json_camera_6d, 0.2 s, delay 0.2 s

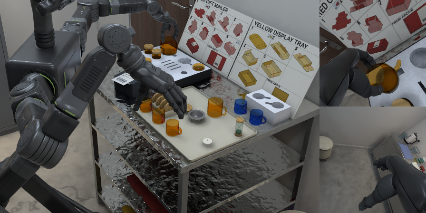R -2 5 1158, 0 85 53, 99 7 -11, 96, tips 15 -12 123, 21 106 124, 4 106 125, -13 107 122, -28 104 102. L 48 -346 2270, -2 84 55, -80 31 -51, 54, tips 15 -10 124, 23 -79 125, 6 -79 125, -10 -43 55, -22 -42 51. Base. Camera 1036, 0 -85 -53
{"right": {"position": [-0.002, 0.005, 1.158], "rotation": [0.126, -0.524, 0.842, 0.992, 0.069, -0.106], "gripper": 0.096, "thumb": [0.015, -0.012, 0.123], "index": [0.021, 0.106, 0.124], "middle": [0.004, 0.106, 0.125], "ring": [-0.013, 0.107, 0.122], "little": [-0.028, 0.104, 0.102]}, "left": {"position": [0.048, -0.346, 2.270], "rotation": [0.596, 0.448, -0.667, -0.803, 0.315, -0.506], "gripper": 0.054, "thumb": [0.015, -0.010, 0.124], "index": [0.023, -0.079, 0.125], "middle": [0.006, -0.079, 0.125], "ring": [-0.010, -0.043, 0.055], "little": [-0.022, -0.042, 0.051]}, "base": [0.000, 0.000, 0.000]}

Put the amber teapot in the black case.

{"right": {"position": [-0.002, 0.005, 1.158], "rotation": [0.126, -0.524, 0.842, 0.992, 0.069, -0.105], "gripper": 0.096, "thumb": [0.015, -0.012, 0.123], "index": [0.021, 0.106, 0.124], "middle": [0.004, 0.106, 0.125], "ring": [-0.013, 0.107, 0.122], "little": [-0.028, 0.104, 0.102]}, "left": {"position": [0.047, -0.324, 2.283], "rotation": [0.595, 0.447, -0.668, -0.803, 0.314, -0.506], "gripper": 0.039, "thumb": [0.016, -0.033, 0.121], "index": [0.023, -0.068, 0.124], "middle": [0.006, -0.067, 0.122], "ring": [-0.010, -0.043, 0.055], "little": [-0.021, -0.041, 0.051]}, "base": [0.000, 0.000, 0.000]}
